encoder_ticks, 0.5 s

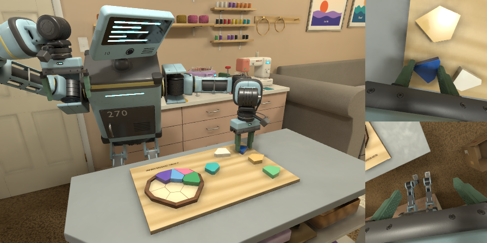R joints 155 40 -85 110 -54 105 -104, 389 -166 1142, 0 0 -100, 0 -100 0, 110. L joints 109 80 -76 108 89 -93 38, 446 458 892, 0 0 -100, 18 -98 0, 47. Torso joints 362. Camera 1156 67 1302, -92 18 -35, 21 98 -3
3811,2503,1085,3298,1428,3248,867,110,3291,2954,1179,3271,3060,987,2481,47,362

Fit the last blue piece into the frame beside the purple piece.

3811,2504,1085,3298,1428,3248,866,110,3322,2917,1209,3270,3077,927,2500,38,362
